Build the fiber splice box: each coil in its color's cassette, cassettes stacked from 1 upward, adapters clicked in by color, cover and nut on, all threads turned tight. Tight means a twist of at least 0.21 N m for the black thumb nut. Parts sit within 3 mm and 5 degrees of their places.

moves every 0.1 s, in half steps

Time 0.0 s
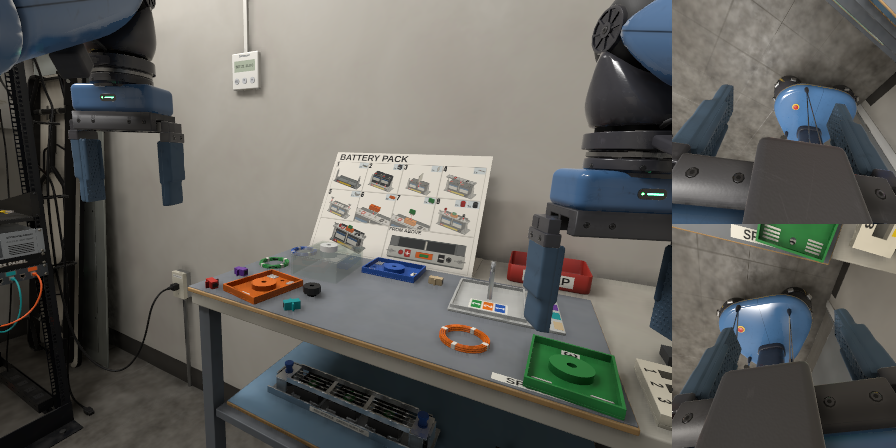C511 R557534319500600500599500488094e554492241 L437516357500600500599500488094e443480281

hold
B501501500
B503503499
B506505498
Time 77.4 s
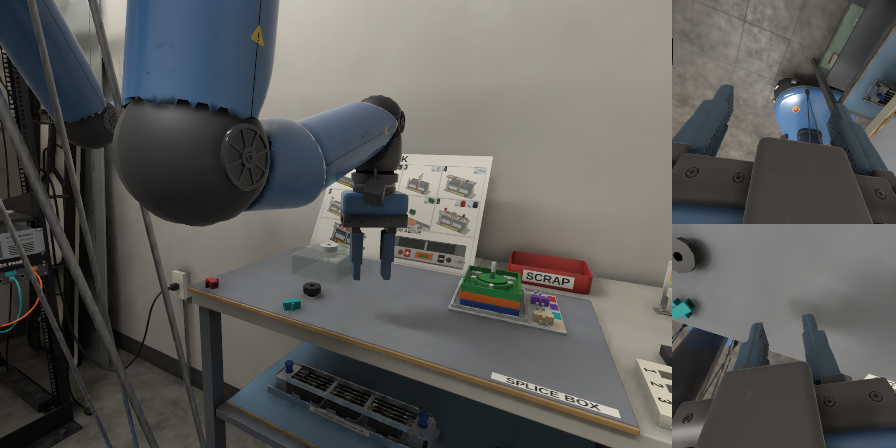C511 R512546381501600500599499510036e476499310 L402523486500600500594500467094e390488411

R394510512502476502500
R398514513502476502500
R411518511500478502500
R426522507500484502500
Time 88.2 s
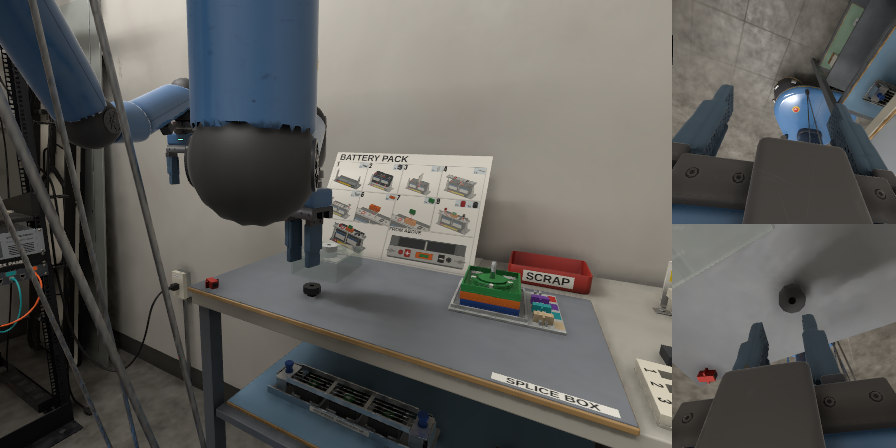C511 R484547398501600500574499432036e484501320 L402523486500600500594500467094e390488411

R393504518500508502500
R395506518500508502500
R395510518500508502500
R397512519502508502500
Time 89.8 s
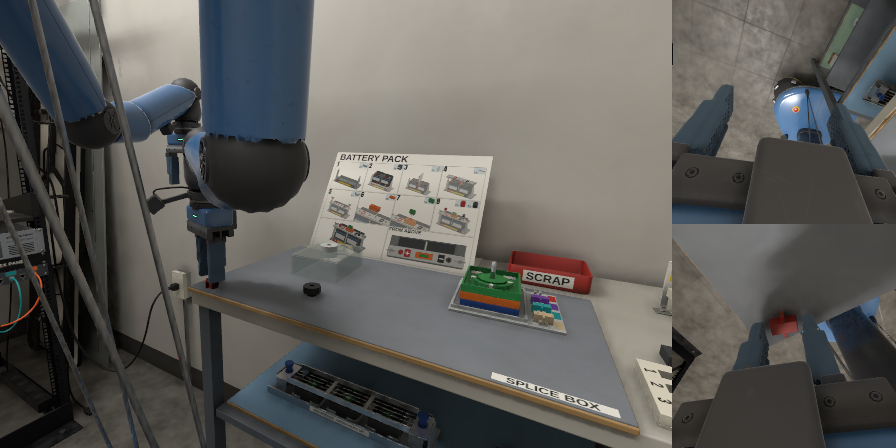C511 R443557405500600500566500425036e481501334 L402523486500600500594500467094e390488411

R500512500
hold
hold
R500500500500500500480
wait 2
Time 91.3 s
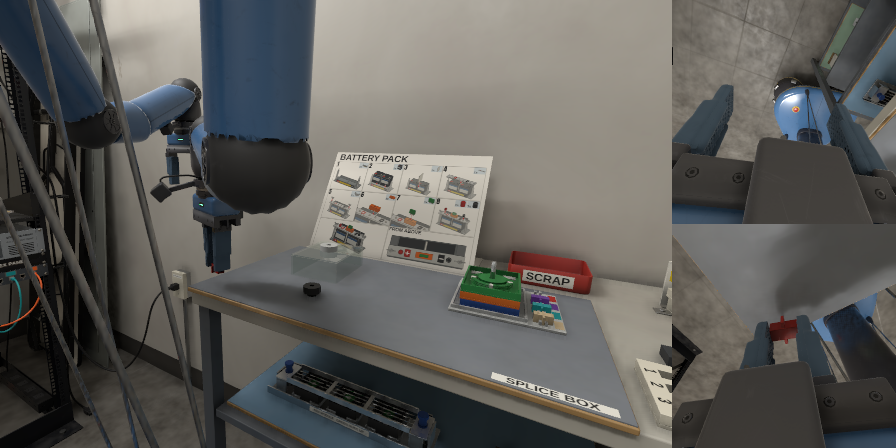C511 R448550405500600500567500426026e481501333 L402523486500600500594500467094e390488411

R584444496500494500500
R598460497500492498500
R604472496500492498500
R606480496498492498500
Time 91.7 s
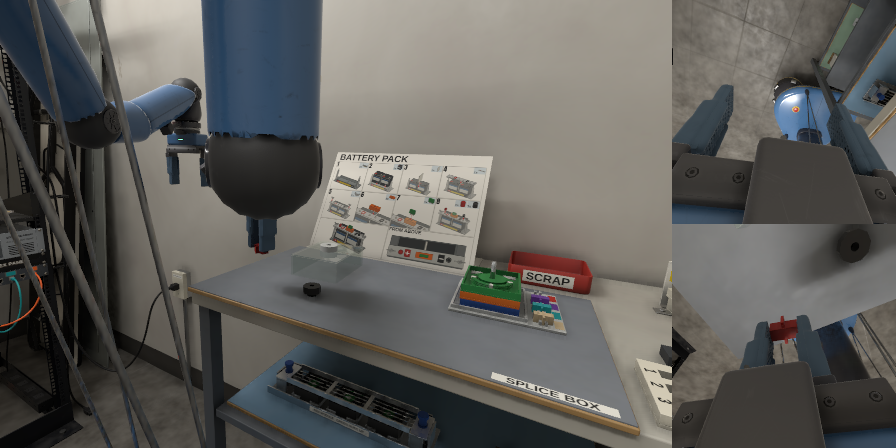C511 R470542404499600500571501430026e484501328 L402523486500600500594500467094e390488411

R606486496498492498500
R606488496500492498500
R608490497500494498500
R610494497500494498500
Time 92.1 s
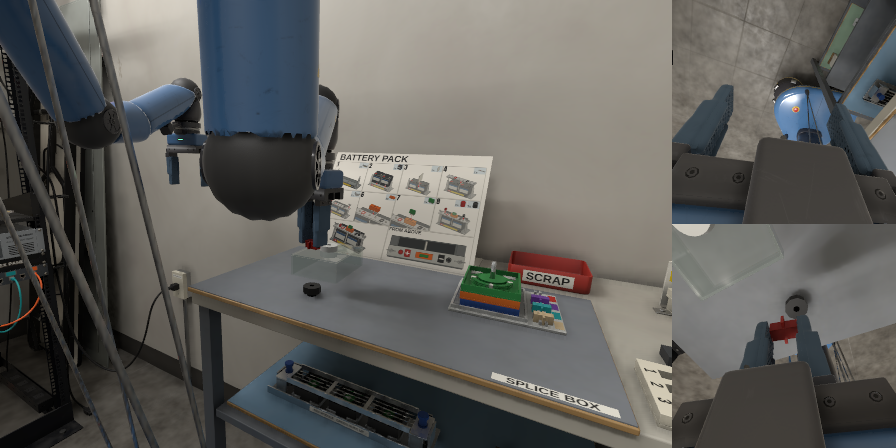C511 R493539403499600500575501434026e484501326 L402523486500600500594500467094e390488411

R610496497500492498500
R610498497498492498500
R608498497498492498500
R608500497500492498500
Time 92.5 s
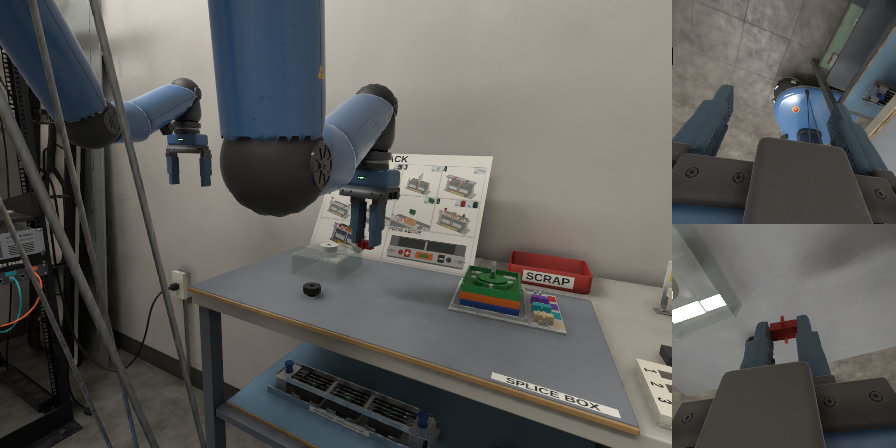C511 R517538403499600500579501439026e486501331 L402523486500600500594500467094e390488411

R611500495500492498500
R611500495498492498500
R610500497498492498500
R610500497500492498500
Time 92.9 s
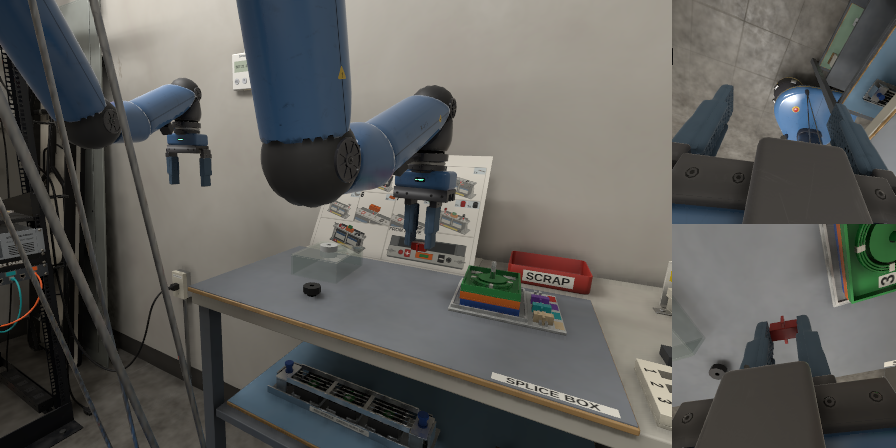C511 R541538402499600500583500444026e493500340 L402523486500600500594500467094e390488411

R610500497500492498500
R608500497500492498500
R608500497500492498500
R610500497500492498500
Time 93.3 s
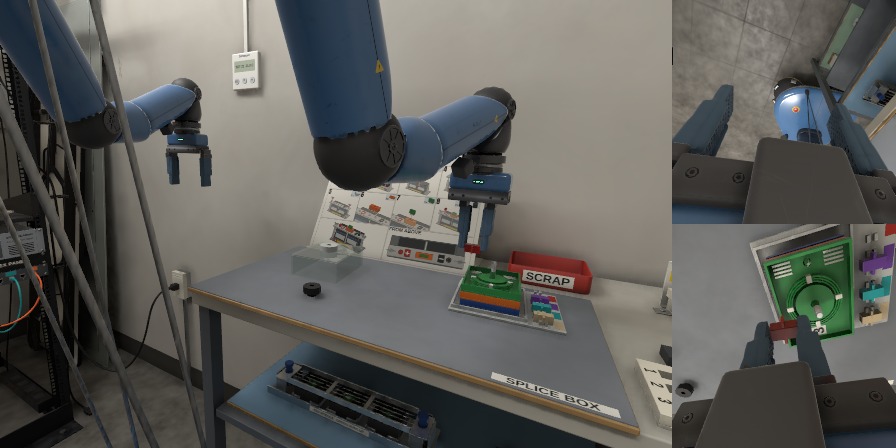C511 R565538401500600500586500449026e506496347 L402523486500600500594500467094e390488411

R610500497500492498500
R608504497500492500500
R600520497500494500500
R586540497500494498500
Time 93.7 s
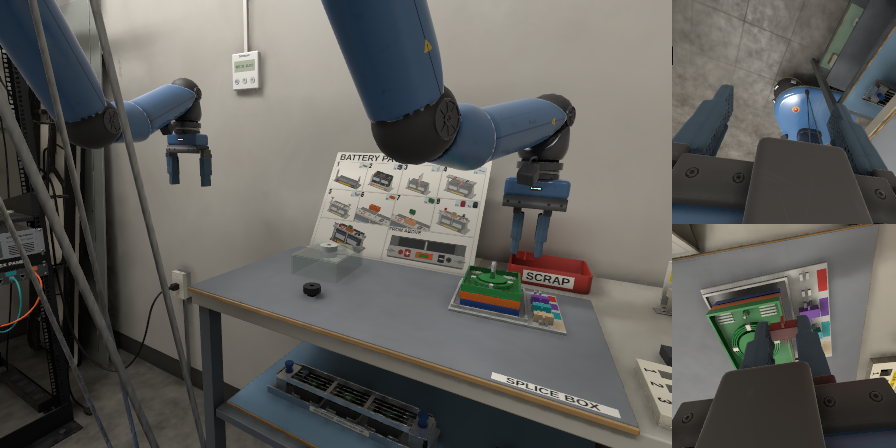C511 R588542400499600500589501454026e521489354 L402523486500600500594500467094e390488411

R555558498
R529564499500498498500
R510550502
R502532500
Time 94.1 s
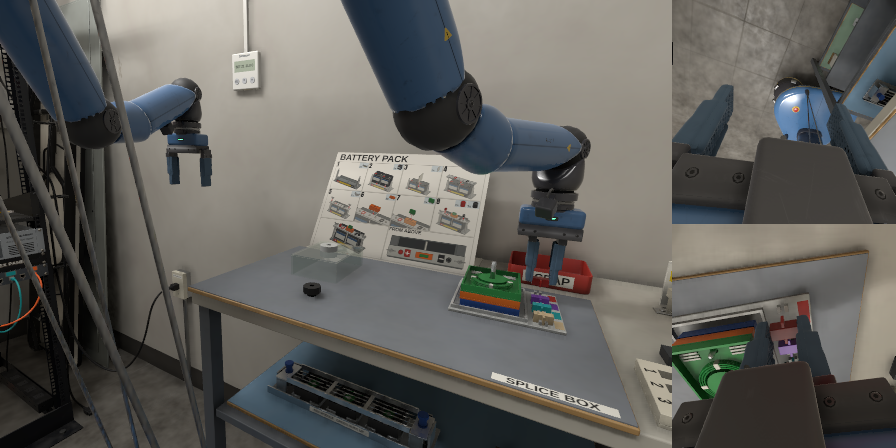C511 R594554400500600500589500455026e528485356 L402523486500600500594500467094e390488411

hold
hold
R500500500
hold
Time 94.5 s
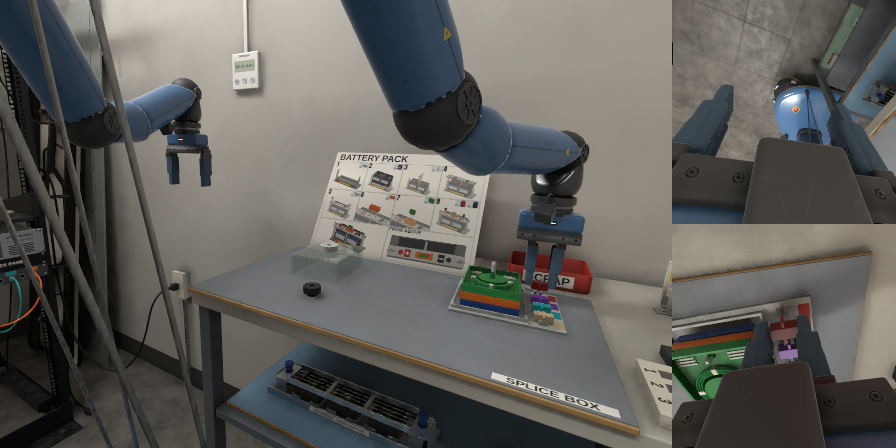C511 R594555400500600500589500455026e528485356 L402523486500600500594500467094e390488411

R500500500
R500506500
R500512500
R500516500
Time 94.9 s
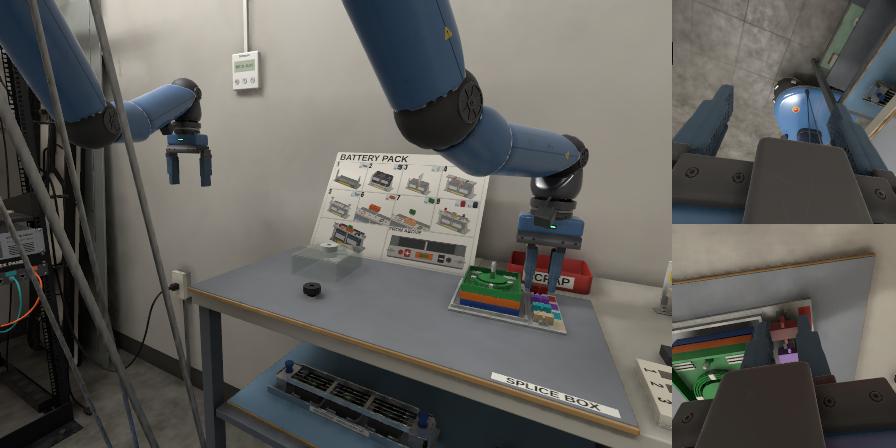C511 R594557400500600500589500455026e528484356 L402523486500600500594500467094e390488411

R500518500
R500522498
R500528498
R500538498
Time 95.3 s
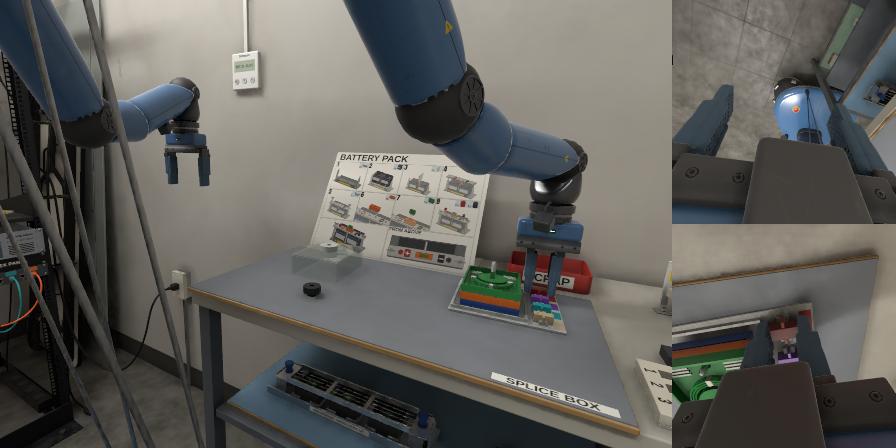C511 R594558400501600501589500455026e529483357 L401523485500600500594500467094e390488411

R498546498
R498548498
R498542498
R498528498
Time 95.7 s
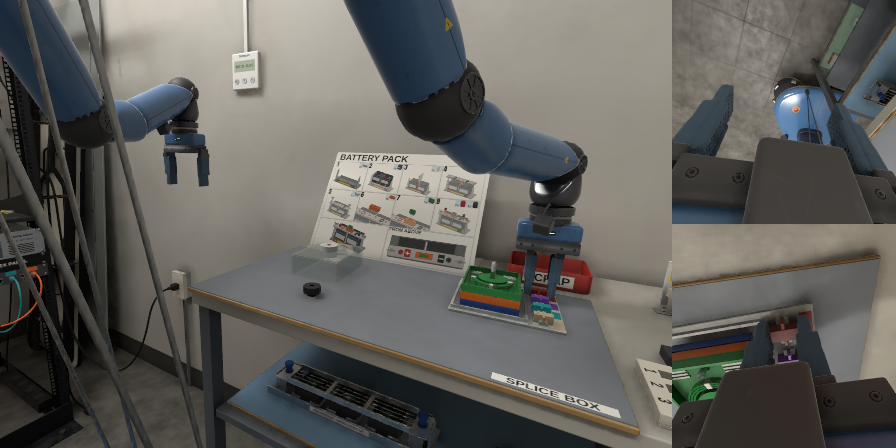C511 R594559400501600501589500455026e530483357 L401523485500600500594500467094e390488411

R498516498
R498502498
R498492498
R498490498
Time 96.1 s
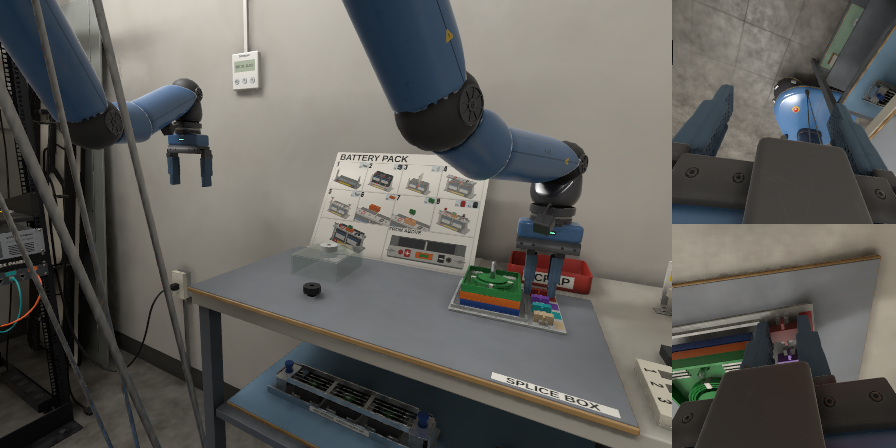C511 R594559400500600501589500455026e528485356 L402523486500600500594500467094e390488411

hold
R498492500
hold
hold
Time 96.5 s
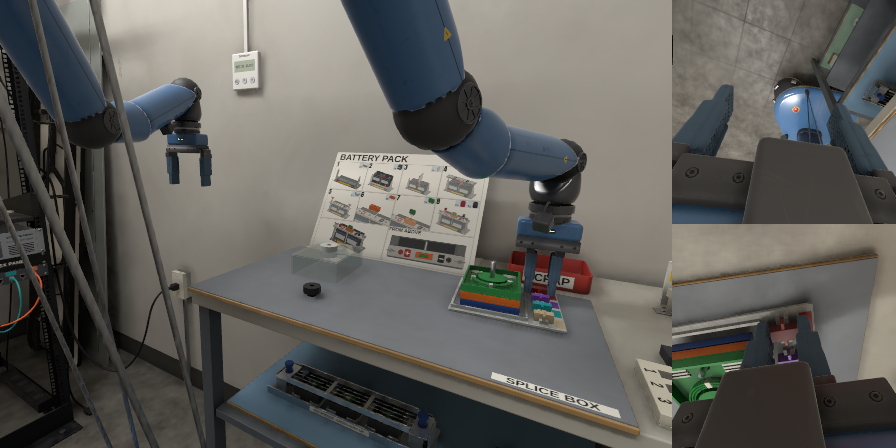C511 R594558400501600501589499455026e528485356 L402523486500600500594500467094e390488411

R500500500
R500502500500500502510
R500500500500500500504
hold
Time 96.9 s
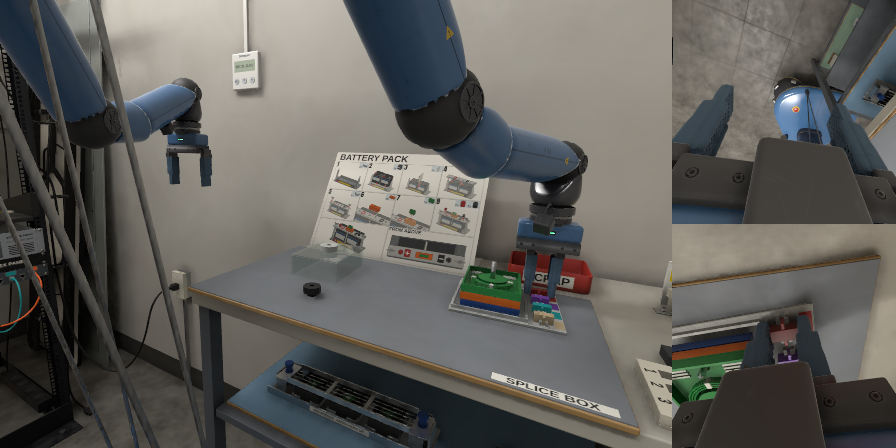C511 R594559400500600501589500455026e528484357 L402523486500600500594500467094e390488411

hold
hold
hold
hold
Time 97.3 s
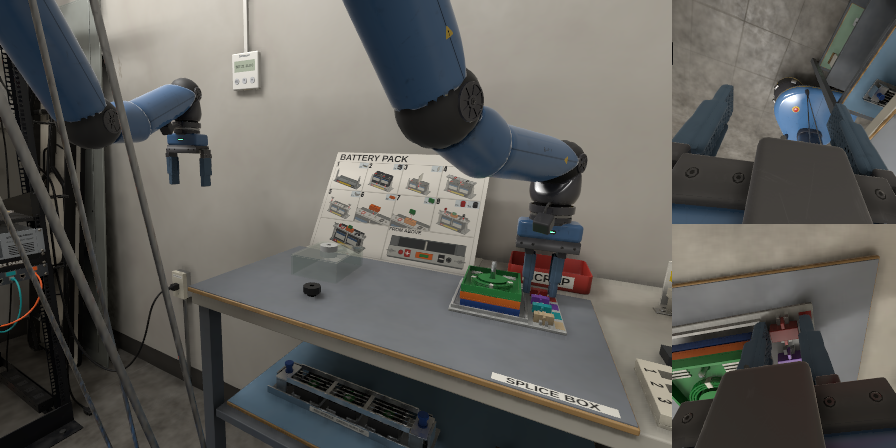C511 R594559400500600500589500455030e529484357 L402523486500600500594500467094e390488411

hold
hold
R498484498
R496464499
R487442504500498500500
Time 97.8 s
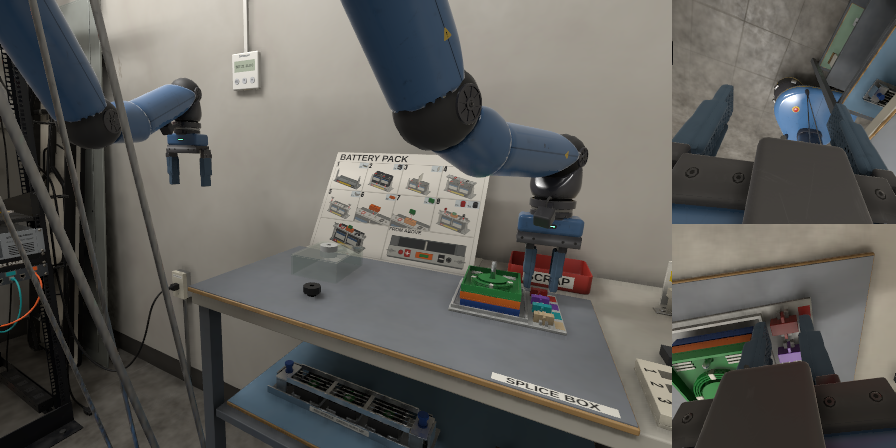C511 R594555400501600500589500455030e528485356 L402523486500600500594500467094e390488411

R470428509500496502500
R444436519500494502500
R422456527498490500509
R407476530498488500500
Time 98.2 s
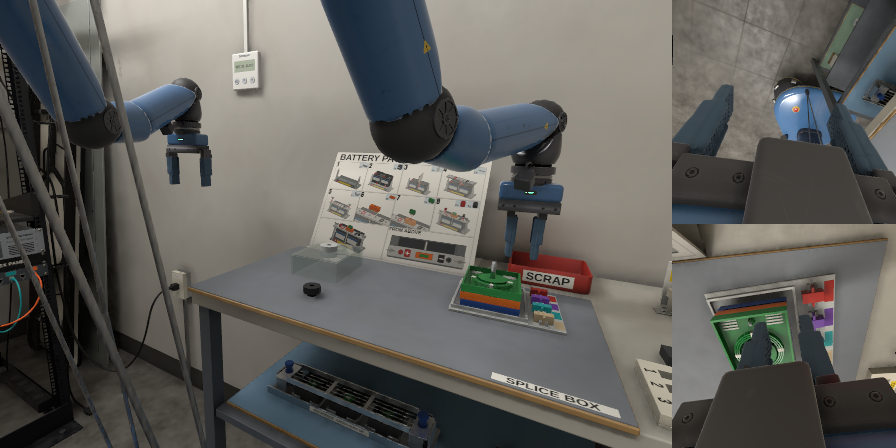C511 R585542403500600500591500458030e520490355 L402523486500600500594500467094e390488411

R403488534500488502500
R403496534500490502500
R405498532500490500505
R405500532500488500500
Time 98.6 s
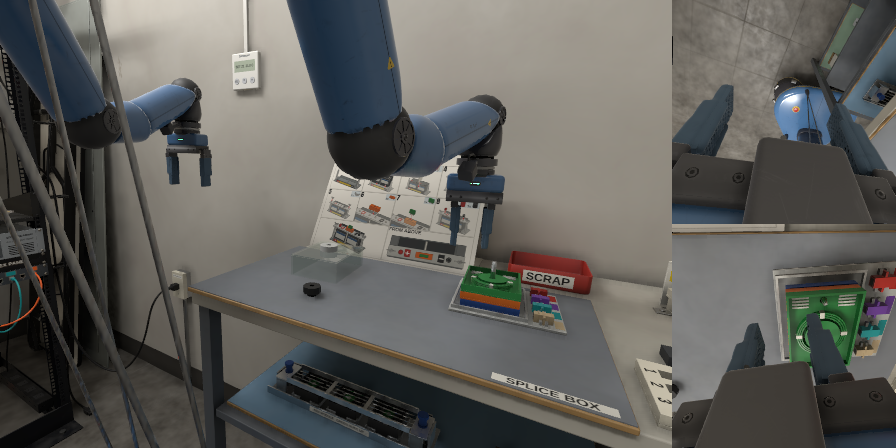C511 R561540411501600500595499467044e508494353 L402523486500600500594500467094e390488411

R405500532500488502500
R403500534500490502500
R403500534502490502505
R405502532502488500500
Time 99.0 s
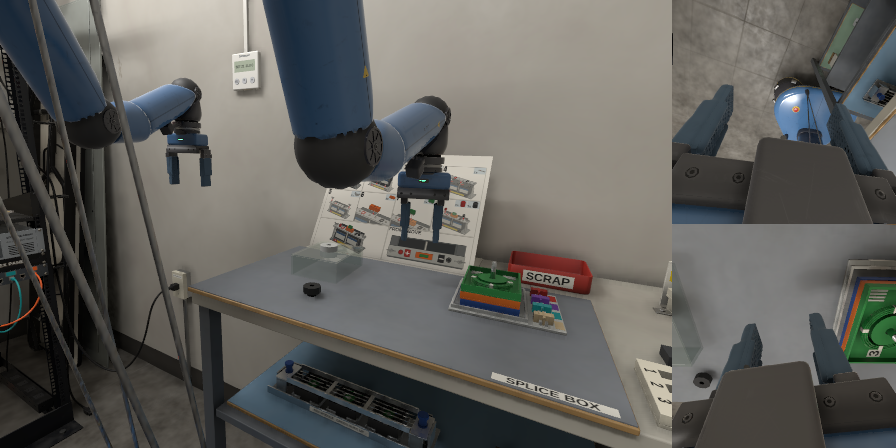C511 R540540419500600500597500476049e499497352 L402523486500600500594500467094e390488411

R405502532500488500500
R405500532500488502500
R405500532500488502505
R407504532500490500500
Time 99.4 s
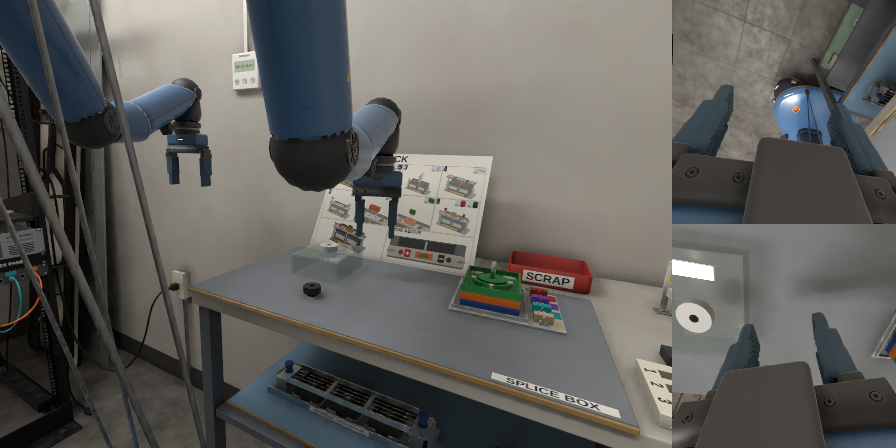C511 R518540426501600500599499485054e493497352 L402523486500600500594500467094e390488411

R409504533500490500500
R420504529502490502500
R435506521502492502500
R457508515
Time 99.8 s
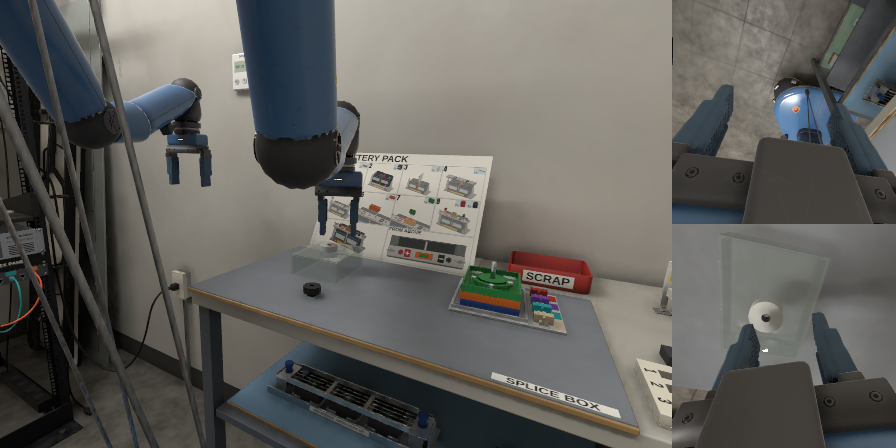C511 R500541432501600500600499492054e488497354 L402523486500600500594500467094e390488411

R476506508500498502500
R489504502
hold
R500500500
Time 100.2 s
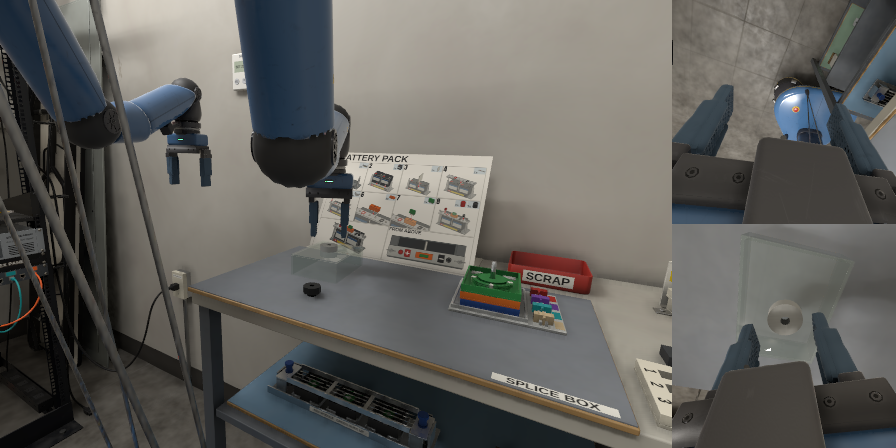C511 R497542433500600500600500493054e488497355 L402523486500600500594500467094e390488411

hold
R500500500
R500508500
R502518500
R502526498
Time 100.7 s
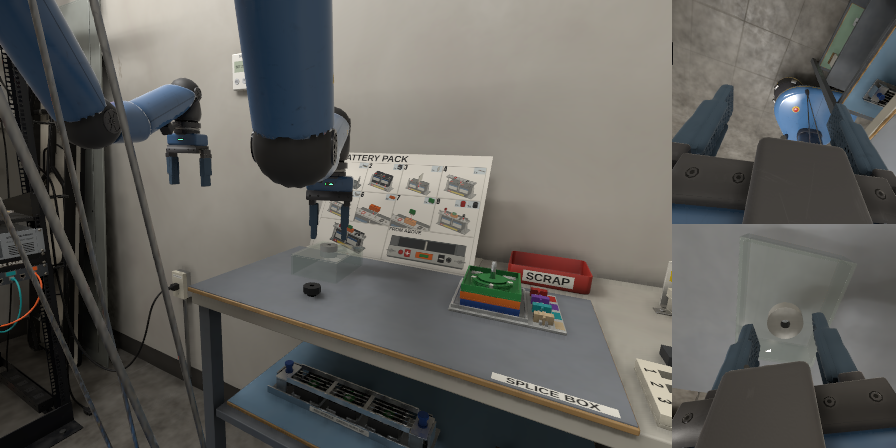C511 R497544433500600500600500493054e488497355 L402523486500600500594500467094e390488411

R500528498
R500522500
R500514500
R500506500
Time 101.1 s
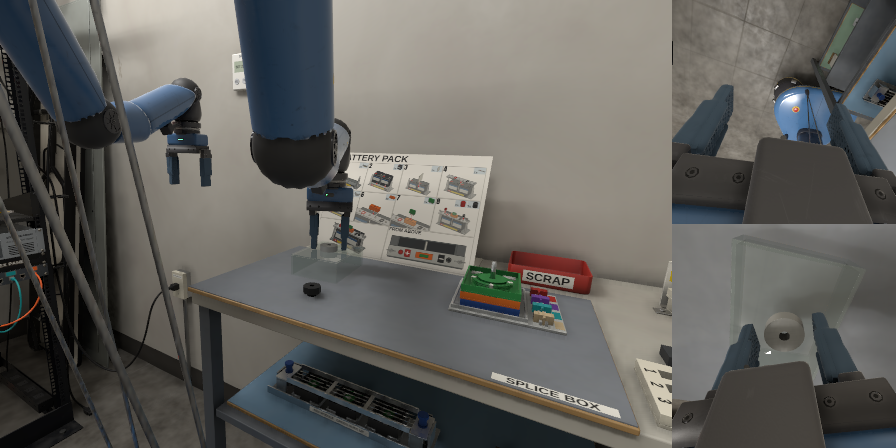C511 R497549433500600500600500493054e488497354 L402523486500600500594500467094e390488411

hold
hold
R500500500500500498472
hold
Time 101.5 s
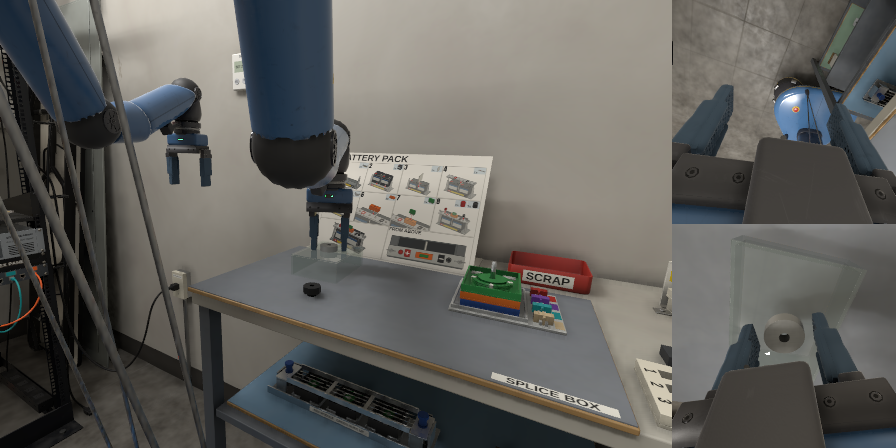C511 R497550433501600500600499493054e487497354 L402523486500600500594500467094e390488411

hold
hold
hold
hold
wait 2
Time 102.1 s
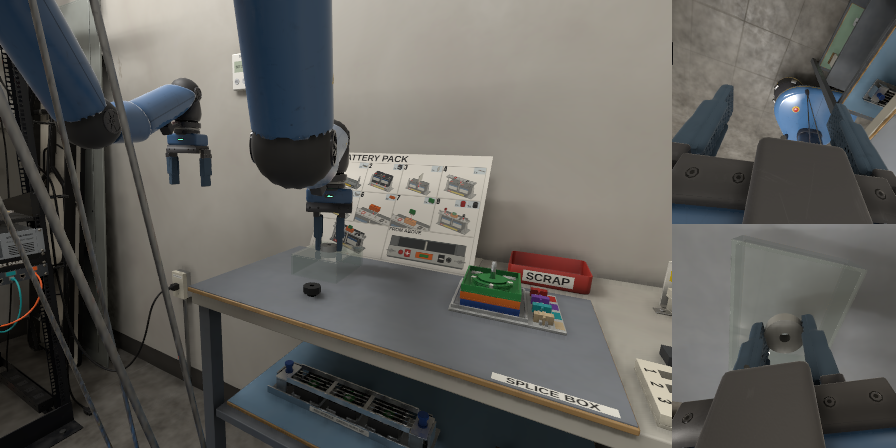C511 R497550433501600500600499493035e487497354 L402523486500600500594500467094e390488411

R500482498
R502462498
R519440497
R538424492
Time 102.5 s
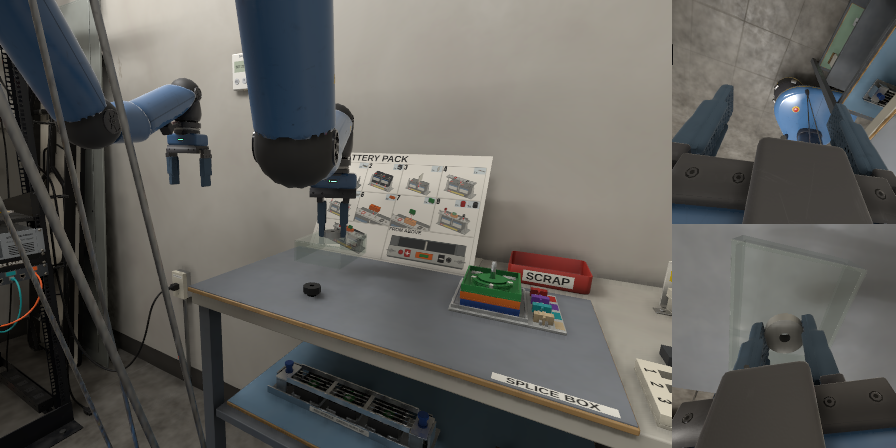C511 R500540433501600500600499493035e488497355 L402523486500600500594500467094e390488411

R561430486
R582448482
R595464480
R599476479500500500500
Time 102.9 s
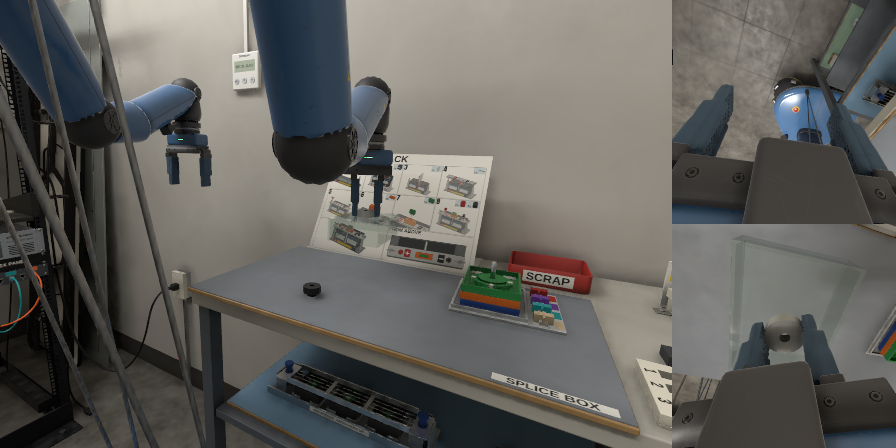C511 R519529429500600500600500493035e493496357 L402523486500600500594500467094e390488411

R599488479
R599494477
R598498473
R596500464
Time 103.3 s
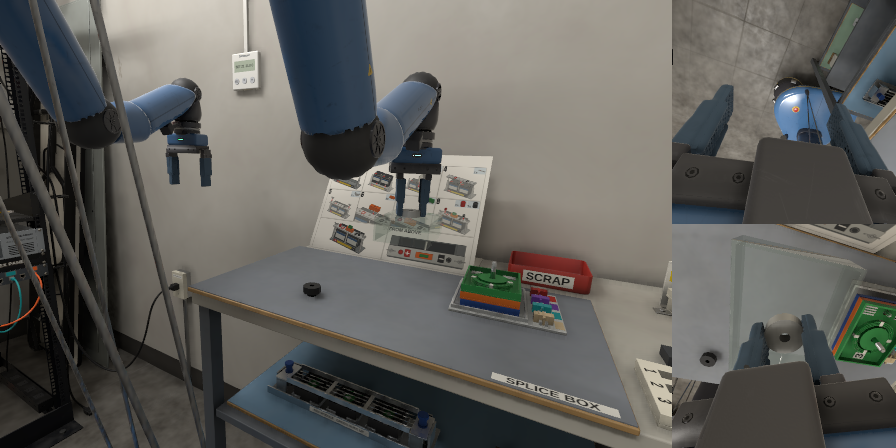C511 R541529423500600500600500493035e501494358 L402523486500600500594500467094e390488411

R590498451
R584498440
R575498430
R568498425
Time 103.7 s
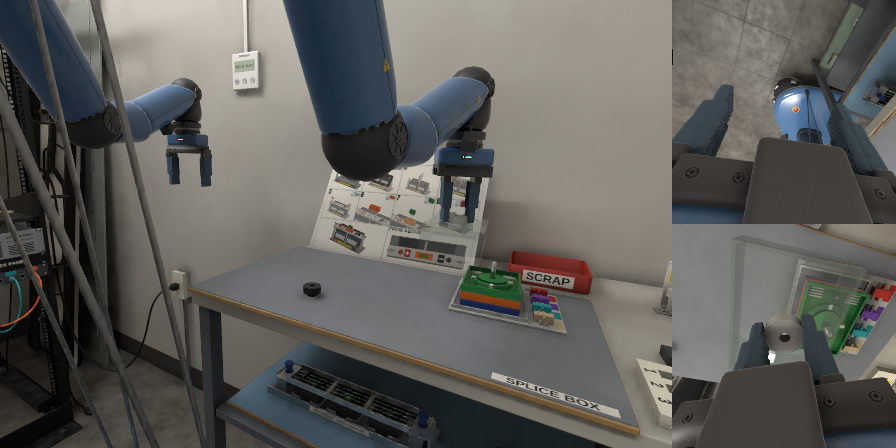C511 R559528409500600500600500493035e507494354 L402523486500600500594500467094e390488411

R559498429
R549500440
R536502456
R523506472
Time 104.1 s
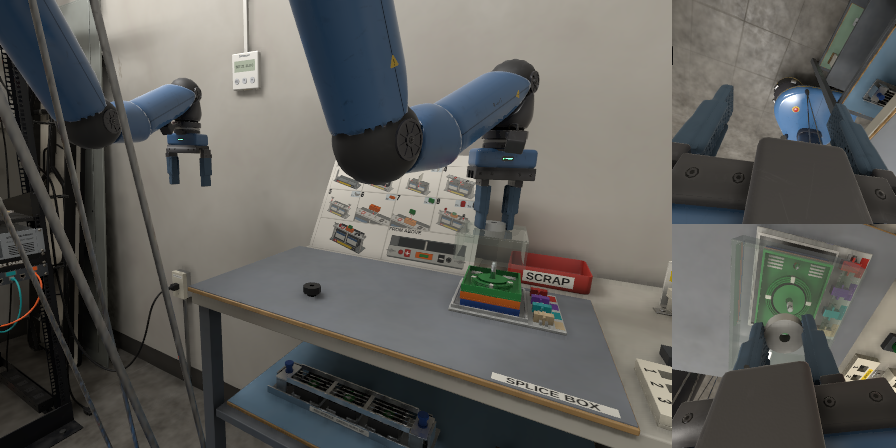C511 R569529397500600500600500493035e510495349 L402523486500600500594500467094e390488411

R511522486
R503534496
R500532500
R500524500
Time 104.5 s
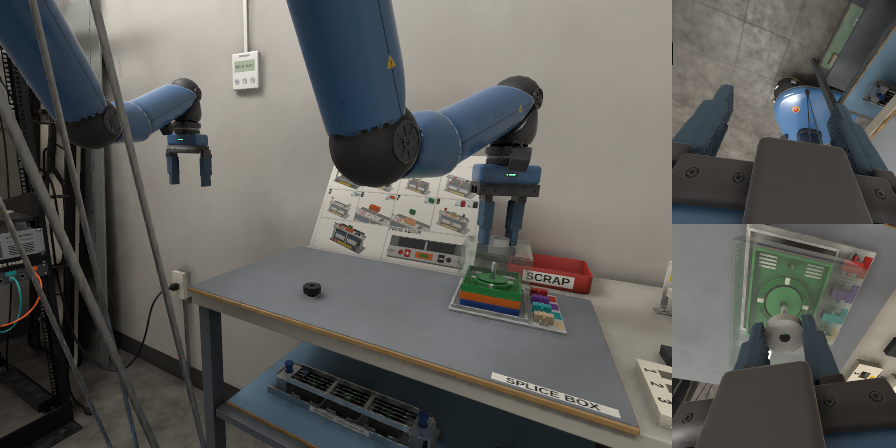C511 R570535396500600500600500493035e510495348 L402523486500600500594500467094e390488411

R500512500
hold
hold
R498508498
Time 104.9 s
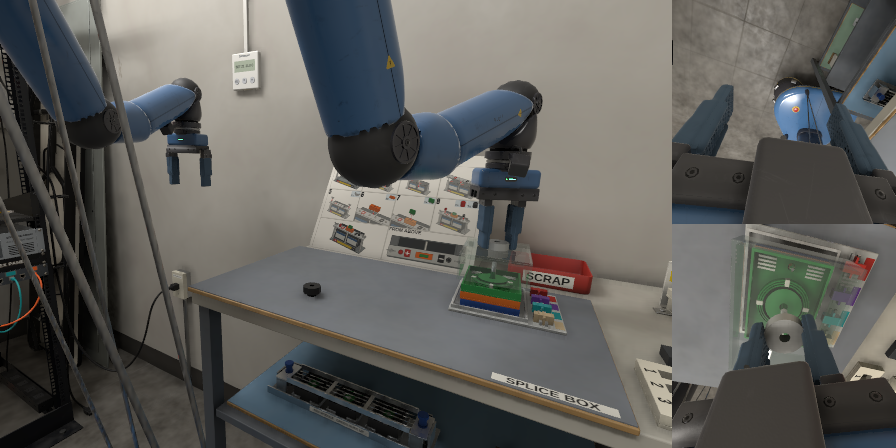C511 R570537396500600500600500493035e509495347 L402523486500600500594500467094e390488411

R498520498
R500528500498500502500
R500532500497500504500
R500528500499500504500
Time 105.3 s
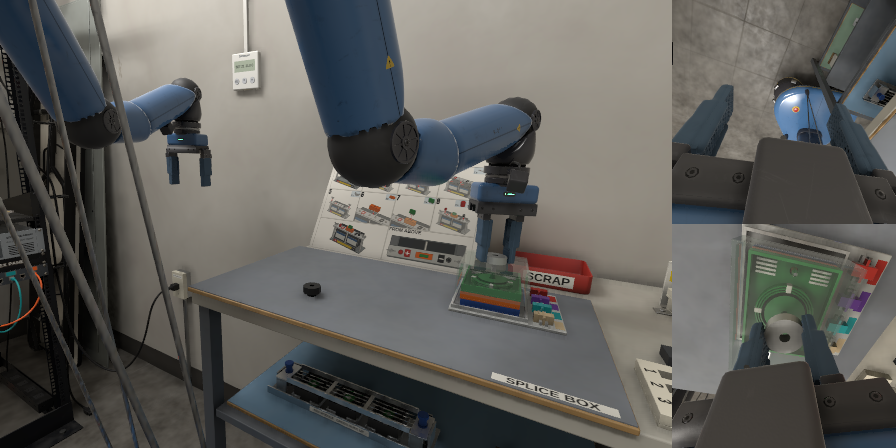C511 R570544396498600499600502493035e509495347 L402523486500600500594500467094e390488411

R500522500499500504500
R500516500
R502510500
R502504500
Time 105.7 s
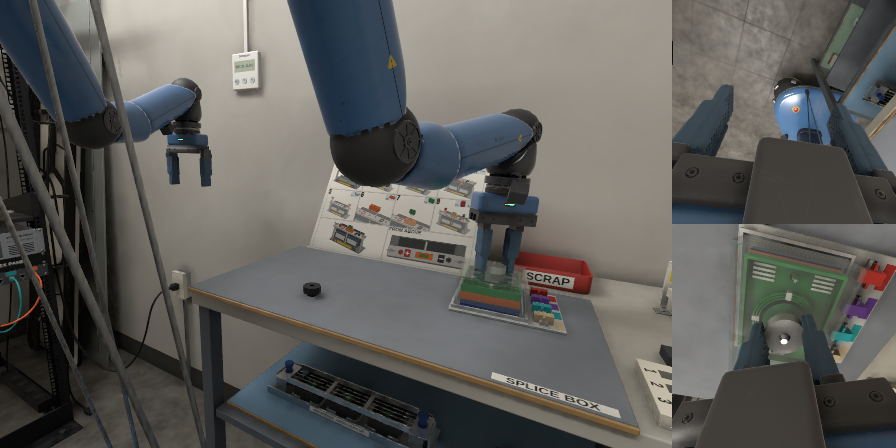C511 R570547396497600498600503493035e510495348 L402523486500600500594500467094e390488411

R502500500
R502500500500500498500
R502502500
R502504500502500498500
R502504500502500498500
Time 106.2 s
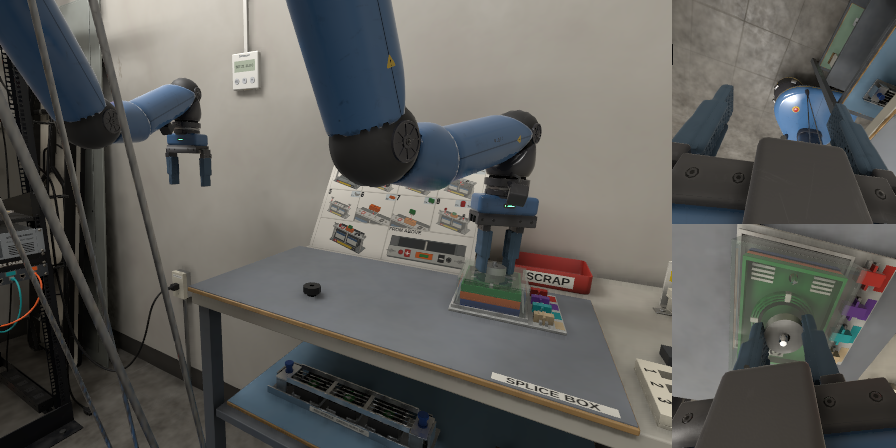C511 R570548397498600499600502493035e510495347 L402523486500600500594500467094e390488411

R500504500501500496500
R500502498501500496500
R498502498
R498504500500500498500
